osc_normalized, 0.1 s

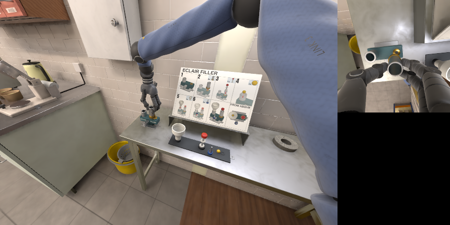R 766 197 154, 0 0 -100, -42 -91 0, 27, tips 0 -24 176, 15 27 178, -15 23 177. Camera 145 8 563, 82 9 -57, 11 -99 0

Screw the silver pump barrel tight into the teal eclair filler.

[0.021, -0.019, -0.005, 0.000, 0.000, 0.000, 0.84, 0.000, 0.000, 0.000, 0.000, 0.000, 0.000, 0.000, 0.000, 0.000]
